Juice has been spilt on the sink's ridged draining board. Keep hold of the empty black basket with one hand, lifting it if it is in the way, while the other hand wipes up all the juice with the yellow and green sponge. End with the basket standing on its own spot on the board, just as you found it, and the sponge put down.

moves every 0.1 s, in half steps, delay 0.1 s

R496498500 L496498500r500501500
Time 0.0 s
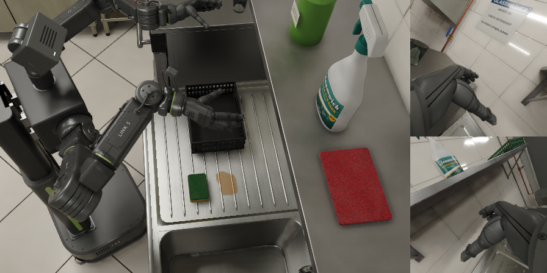C560 R520713397586525545548491413081t513490603i518589604m503590605r489590602l476588586e429724339 L511731494591514461459511409080t513510603i518411604m503411605r489410602l476412586e415758541

R498506500500498500500 L496504498502500500500t500494501i500506501m500506500r500506500l500504502
R498516498498494500500 L494510492506502500500t500489501i500511501m500512500r500512500l500509504
R500542496494488500500 L489528482514506501500t500488501i500513501m500512500r500512500
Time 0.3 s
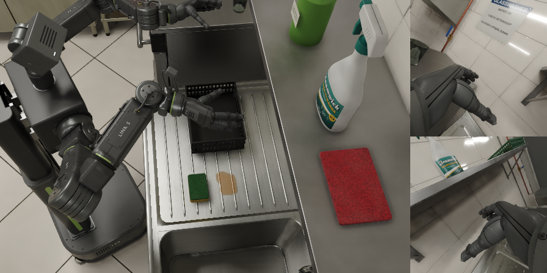C560 R520713397586525545548491413081t513490603i518589604m503590605r489590602l476588586e429724339 L511731494591514461459511409080t513509604i518413605m503412605r489412602l476413586e415758541

R502570492492482502500 L483546473522510503500t500488500i500511500m500512500r500512500l500505502
R504598490488474503500e506584452 L478564461530514505500t500489500i500510500m500511500r500511500l501507502
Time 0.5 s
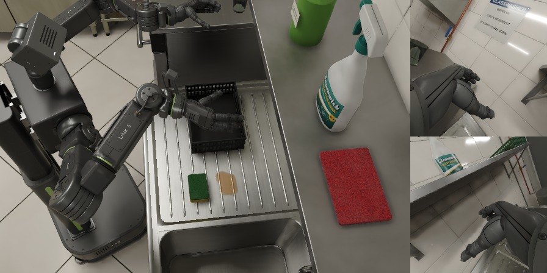C560 R520716396585525547550490414081t513490603i518589604m503590605r489590602l476588586e429726337 L510733493591515460458513410066t513500605i518422606m503421605r490421602l476420589e415758542

R504620490486468503500e492590450 L474576453536516506500t500492500i500503500m500502500r500505500l501507502e492516510
R500632492484464503500e470578455 L474584447540516506500t500499500m500501500l500507501e492514510
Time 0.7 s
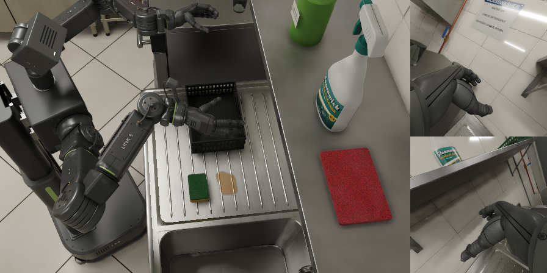C560 R521722396582527551555488418081t513490603i518589604m503590605r489590602l476588586e430733333 L509737491589519459455519413052t513493605i518429606m503428605r490428602l477423590e415760542

R494638492484460505500e454562464 L472588447542518508500t500498500i500501500m500501500r500502500e494512504
R490638490484460505500e445546473 L471588445544518508500t501486498i500508499m500506499l500502500e498512504
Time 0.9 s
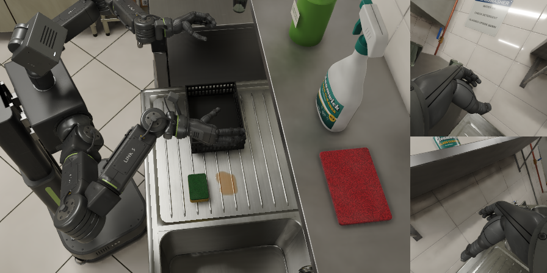C560 R521733395576529557563485424081t513490603i518589604m503590605r489590602l476588586e428740329 L507744486587525457451528417049t513490605i518429606m503428605r490430602l477428591e414761543

R485640489484458507500 L471590445542518508500t500498500i500501500m500502500e502512500
R479640487482458507500 L471592443542518506500t500495500i500503500m500503500e508514494
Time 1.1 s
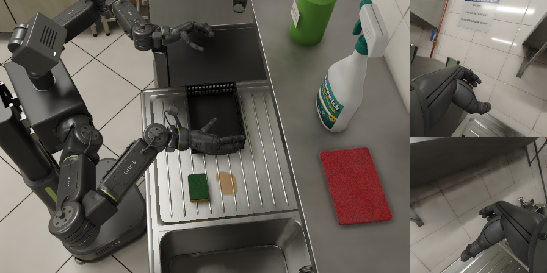C560 R521743395570533564571482432081t513490603i518589604m503590605r489590602l476588586e424744327 L505752482584532457447536423042t513487604i518432605m503431605r490431602l477430591e414762544

R475640485482458507500 L471596439542518506500t499506500i500498500m500500501e510516494
R469636485482458507500 L469600437542518508500e514518489
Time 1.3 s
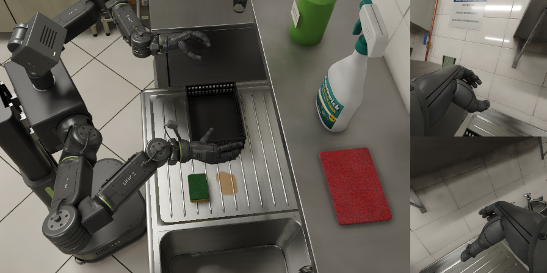C560 R519755394561536570579480441081t513490603i518589604m503590605r489590602l476588586e420747325 L503759478582539457443544431039t513485604i518433606m503432605r490432602l477430591e414763543

R463634486482458505500 L467606433542518508500i500499500e521520479
R459632486482458505500 L467610433540518508500t500502500e523518477
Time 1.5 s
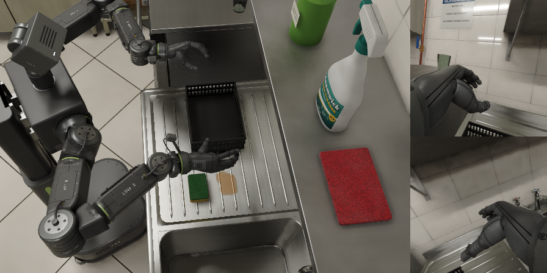C560 R517765393553540575585479452081t513490603i518589604m503590605r489590602l476588586e416750324 L501767473579545458439550439042t513487604i518433605m503432606r490432602l477430591e415764543

R453630486484462505500 L467610435542518506500m500500499
R451630486484464505500 L469604441542518506500
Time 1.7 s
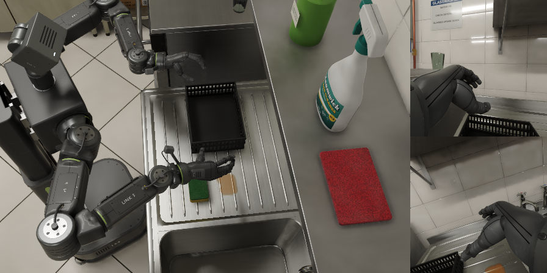C560 R514776392544544578590478463081t513490603i518589604m503590605r489590602l476588586e414754323 L499776468576551460435555448044t512489604i518432605m503432606r490432602l477430591e417766541

R451632488484466505500 L473600445542518508500e527512469
R453632488484464505500 L476592451542518508500e525504471
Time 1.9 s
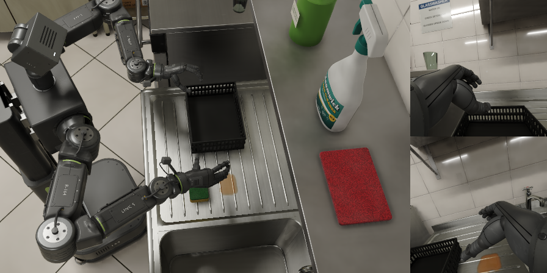C560 R510786391535548580593477473081t513490603i518589604m503590605r489590602l476588586e411758322 L496785463573557463432560458044t512489604i518432605m503432605r490432602l477430591e419768539

R457632490482462505500 L478584457542518508500e524498467
R463622490482460505500 L482574465542518508500e521494473
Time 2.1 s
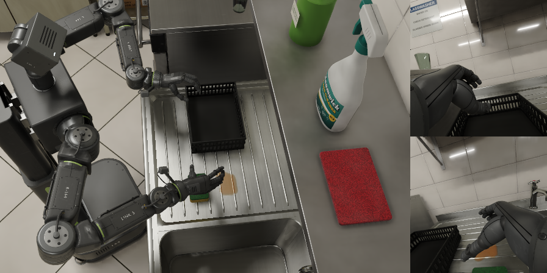C560 R507797390527551581596477483081t513490603i518589604m503590605r489590602l476588586e410762322 L494793459570563466429563468044t512489604i518432605m503432605r490432602l477430591e421769536

R472610491482462505500e534516498 L487564473540516506500e519490475
R480584495486468505500e534512498 L489550480532514507500
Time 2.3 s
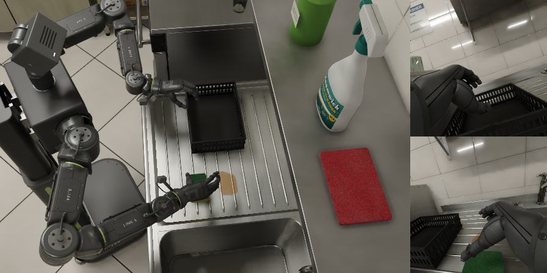C560 R503807389518555581597477494081t513490603i518589604m503590605r489590602l476588586e411765322 L493799456567568470426564479044t512489604i518432605m503432605r490432602l477430591e423768534

R486560497488476505500 L491536488524510505500
R490536498492484502500 L494520492514508503500
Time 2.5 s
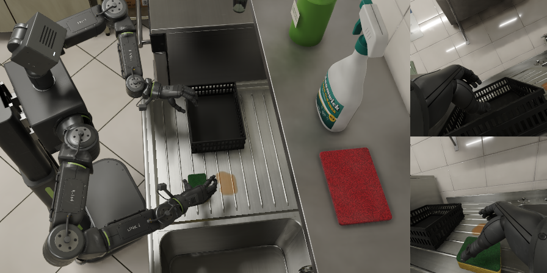C560 R502815388509559580598478504081t513490603i518589604m503590605r489590602l476588586e414766321 L492804454565572475425565489044t512489604i518432605m503432605r490432602l477430591e424768532

L494510496508504502500
hold
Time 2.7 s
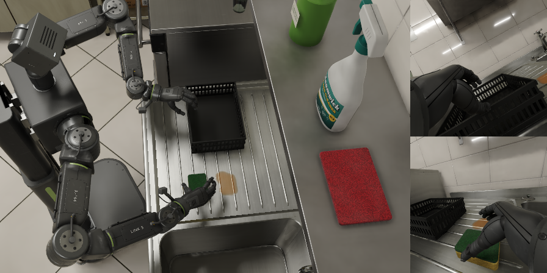C560 R501819388504561579597480510081t513490603i518589604m503590605r489590602l476588586e416767321 L492806453564574477424564494044t512489604i518432605m503432605r490432602l477430591e424767531

L496500500
hold
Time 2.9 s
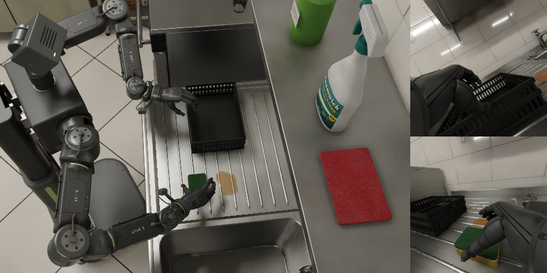C560 R500820388503561579597480512081t513490603i518589604m503590605r489590602l476588586e416767321 L492807453563574478423564496044t512489604i518432605m503432605r490432602l477430591e425767531

hold
hold
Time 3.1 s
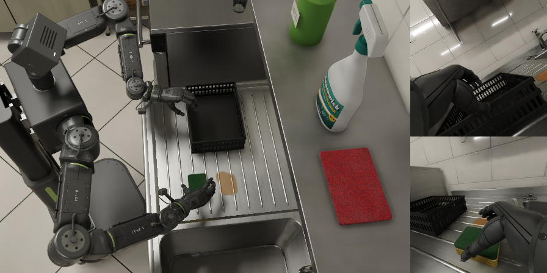C560 R500820388503562579597480512081t513490603i518589604m503590605r489590602l476588586e417767321 L492807453563574478423564496044t512489604i518432605m503432605r490432602l477430591e425767531

hold
R496496502 L496496502
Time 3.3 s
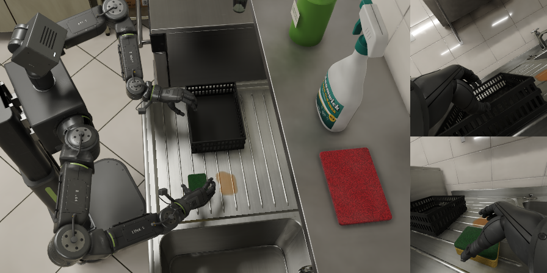C560 R500820388503562579597480512081t513490603i518589604m503590605r489590602l476588586e417767321 L492807453563574478423564496044t512489604i518432605m503432605r490432602l477430591e425767531

hold
hold
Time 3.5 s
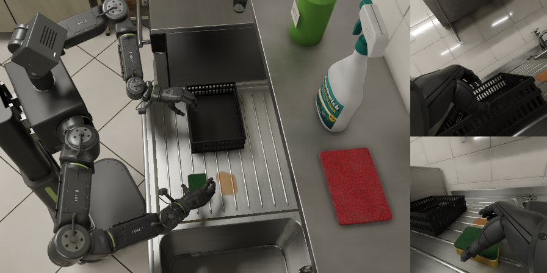C560 R500820388503562579597480512081t513490603i518589604m503590605r489590602l476588586e417767321 L492807453563574478423564496044t512489604i518432605m503432605r490432602l477430591e424767531

hold
L496500500t500499500i500501500l500501500
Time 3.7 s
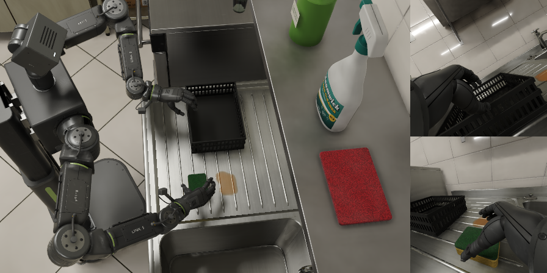C560 R500820388503562579597480512081t513490603i518589604m503590605r489590602l476588586e416767321 L491807453563574478423564496044t512489604i518432605m503432605r490432602l477430591e424767531

R498506500 L496508500t500495500i500505500m500505500r500505500l500506500
R498514500 L496518500i500505500
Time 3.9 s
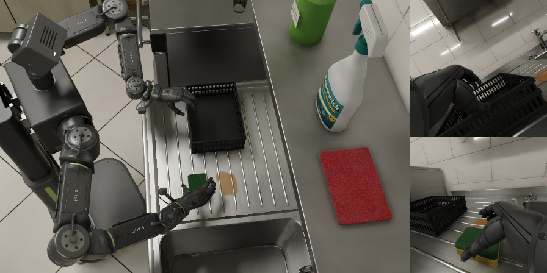C560 R500820388503562579597480512081t513490603i518589604m503590605r489590602l476588586e416767321 L491807453563574478423564496044t512489604i518433605m503432605r490432602l477430591e424767531

R498530500 L496534500t500495500i500505500r500505500l500506500
R498540500e506520498 L496546500t500496500i500505500m500504500r500505500l500506500e506530492
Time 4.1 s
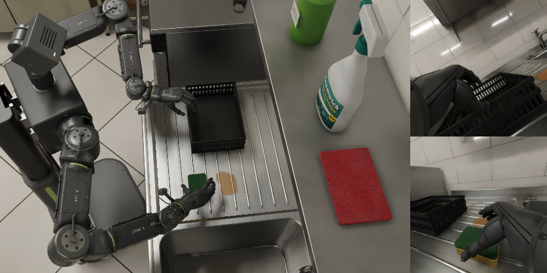C560 R500821388503562579597480512081t513490603i518589604m503590605r489590602l476588586e417767321 L491808453563574478423564496037t512486604i518436605m503436605r490436602l477435591e424768531

R498542500 L496546500t500496500i500505500m500504500r500505500l500505500
R498534500e508528500 L496540500500498500500t500497500i500506500m500504500r500505500l500505500e502518494
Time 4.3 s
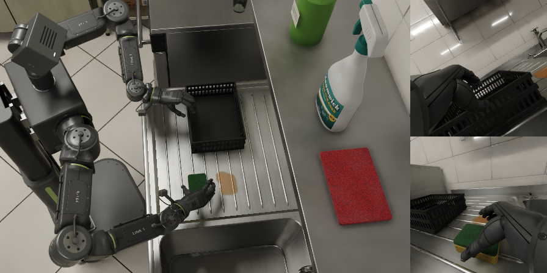C560 R500824388503561579597480512081t513490603i518589604m503590605r489590602l476588586e417769321 L491811453563574478423564496032t513483604i518439605m503438605r490438602l477438591e425770531

R498520502 Lt500496500i500506500m500504500r500505500l500505500e504514494
Li500506500m500504500r500505500l500505500
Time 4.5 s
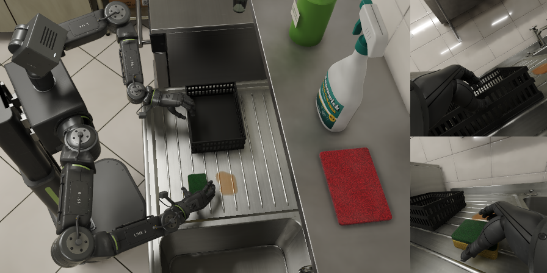C560 R500827388503561579597480512081t513490603i518589604m503590605r489590602l476588586e418771321 L491815453563574478423564496027t513481604i518443606m503441605r490442602l477441591e425772531

L496504500t500496500i500506500m500504500r500505500l500505500
L498500500t500496500i500506500m500504500r500505500l500505500
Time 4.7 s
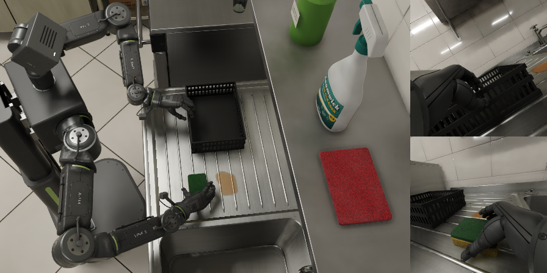C560 R500828388503561579597480512081t513490603i518589604m503590605r489590602l476588586e418773321 L491816453563574478423564495022t513479604i518446606m503443605r490445602l477445592e425773530

Lt500496500i500503499m500504500r500505500l500505500
Lt500496500i500500499m500504500r500505500l500505500
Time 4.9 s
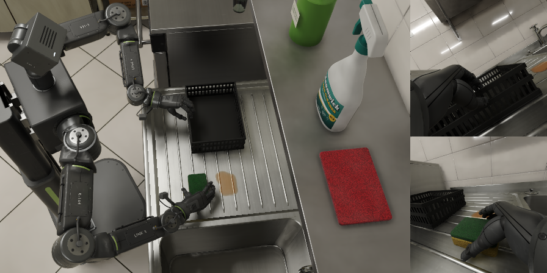C560 R500828388503561579597480512081t513490603i518589604m503590605r489590602l476588586e418773321 L491816453563574478423564495017t513477604i518449606m504446605r490448602l477448592e425773530

Lt500496500i500499500m500504500r500505500l500505500
Rt500504501i500496501m500496500r500496500l500497502 Lt500496500m500504500r500506500l500505500
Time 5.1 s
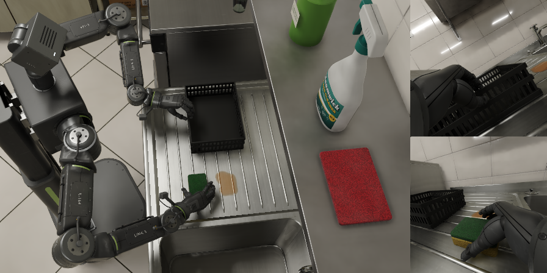C560 R500828388503562579597480512081t513490603i518589604m503590605r489590602l476588586e418773321 L491816453563574478423564495013t513475604i518451605m504448605r490451602l477451592e425773530

Rt500509501i500491501m500491500r500491500l500493504 Lt500495500m500504500r500505500
Rt500511501i500487501m500488500r500488500l500491504 Lt500501500m500504500l501500500
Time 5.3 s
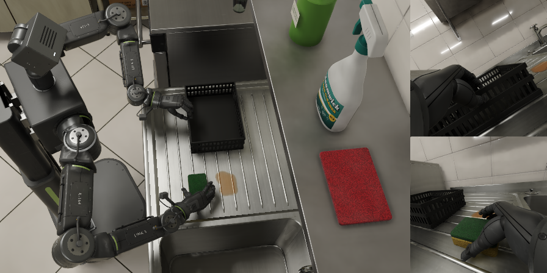C560 R500828388503562579597480512081t513491604i518588605m503589605r489589602l476587586e418773321 L491816453563574478423564495010t513473605i518449605m504451605r490454602l476453592e425773530

Rt500513500i500488500m500488500r500488500l501490504 Lt500501500m500504500
Rt500511500i500489500m500488500r500488500l501491502 Lm500505501
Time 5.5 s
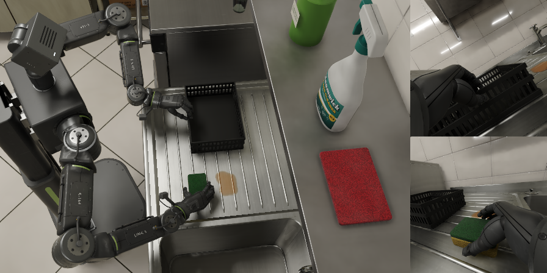C560 R500828388503562579597480512069t513498605i518579606m503581605r490581602l476581589e418773321 L491816453563574478423564495009t513473605i518450606m504453605r489457603l476454592e425773530

Rt500511500i500489500m500488500r500488500l500491501 Lt500496499i500502499m500499500l500501500
Rt500512500i500490500m500488500r500489500 Lt501489497i500506498m500500499
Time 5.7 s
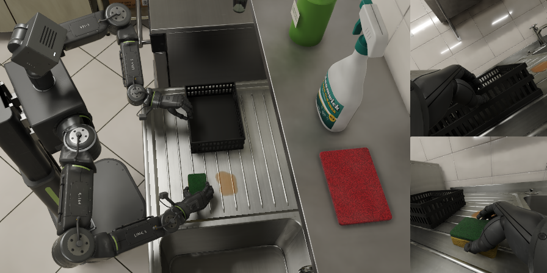C560 R500828388503562579597480512057t513504605i518573606m503574605r490574602l477575591e418773321 L491816453563574478423564495008t513474605i518450606m503455606r489457603l477453592e425773530

Rt500508500i500499500m500499500r500496500l500496500 Lt501483494i500509497m500502497
Rt500516498i500496499m500499499r500496500l500496500 Lt501482493i499509497l501502499
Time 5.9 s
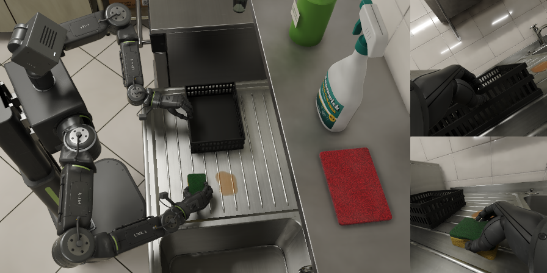C560 R500828388503562579597480512048t513507605i518567606m503568606r489568602l477570591e418773321 L491816453563574478423564495006t513472604i518451605m503455605r489457603l476453592e425773530

Rt500522497i500492499m500497499 Lt501483494m500503498r500501499l501503499
R498496500500502500500m500495499r500496500l500497500 Lt501484494
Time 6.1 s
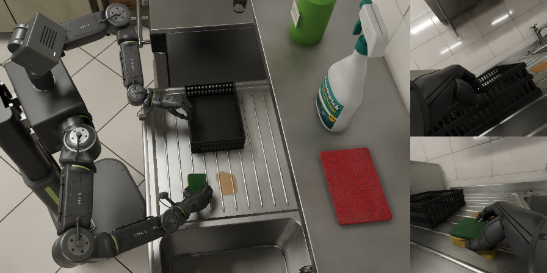C560 R500828388503562579597480512046t514509605i518567606m503569605r489568603l477568591e418773321 L491816453563574478423564495003t513470604i518452605m503455604r489457603l477453592e425773530

R498486500500510500500t500518497i500490499m500493499r500494500l500495500 Li500509497l500501500
R502476496500518500500t499516496i500491498m500493499r500492499l500494500 Lr500501500
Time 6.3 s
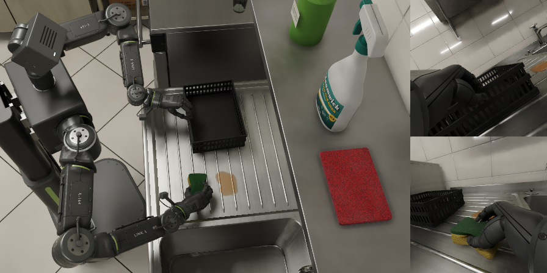C560 R500828388503562579597480512036t515517604i518564605m503567605r489567603l477567591e418773321 L491816453563574478423564495003t513469604i517451605m503455604r489458602l477455592e425773530

R512468489500530500500i499491498m500493499r500492499l500494500
R525468479500540500500t498510498i499496500r501493499l501495500 Li499511496m501504499l500501500
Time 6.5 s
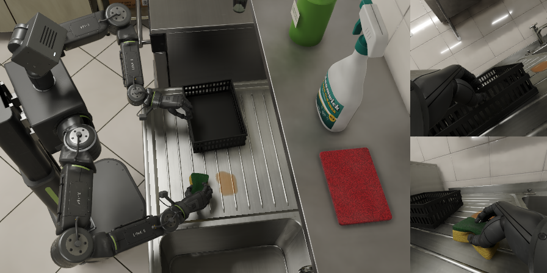C560 R501827388506562579598480508028t515521604i518558605m503565605r489564603l476564591e416772321 L491816453563574478423564495003t514469604i518451605m503455604r489458602l477455592e425773530

R543478468500548500500t498505500i500500501m500495500r501494500l501496500
R556488459500550500500t498503500i500502501r501494500l501496500
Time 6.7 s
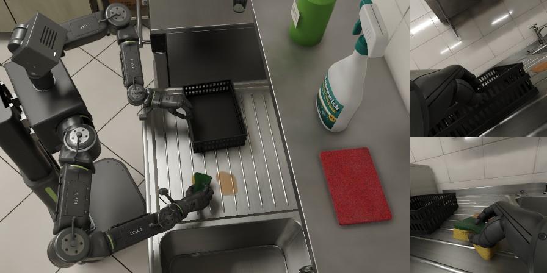C560 R503824387513562578598480499025t516522603i517556604m503564605r489562602l476561591e414772321 L491816453563574478423564495003t514469604i517451605m503455604r489458602l477455592e425773530

R562496455500550500500t497503500r500494500l501496500
R560500457500548500500r500494499l501496500
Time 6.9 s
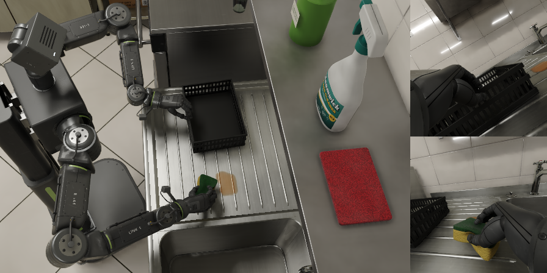C560 R507823384524562575597480486029t516519605i517556605m503563605r489561603l476560592e413774321 L491816453563574478423564495003t514469604i517452605m504456605r489458602l477455592e425773530

R548500466500540500500t497504499
R535498476500530500500
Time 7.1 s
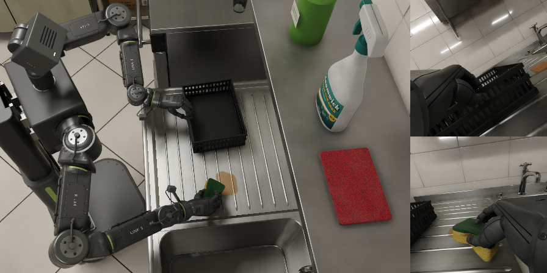C560 R513823380533562571594480473031t515516605i517557605m503563606r489559603l476558592e414777322 L491816453563574478423564495003t514469604i517452605m504456605r489458602l477455592e425773530

R519498487i500502500
Rt498506499
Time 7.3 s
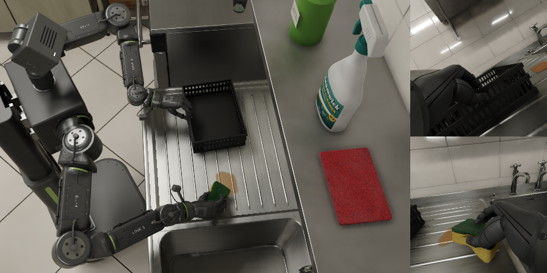C560 R517824377540562568591481464033t515514605i517557605m503563606r489559603l476558592e415780322 L491816453563574478423564495003t514469604i517452605m504456605r489458602l477455592e425773530

R502498498
hold
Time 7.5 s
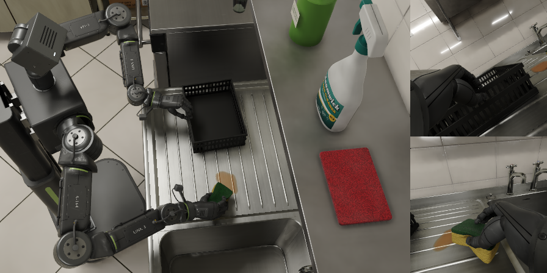C560 R518824377542562567590481461034t515514605i517558605m503563606r489559603l476557592e415781322 L491816453563574478423564495003t514469604i517452605m504456605r489458602l477455592e425773530

Lt500484494l501501500
Rm501497500
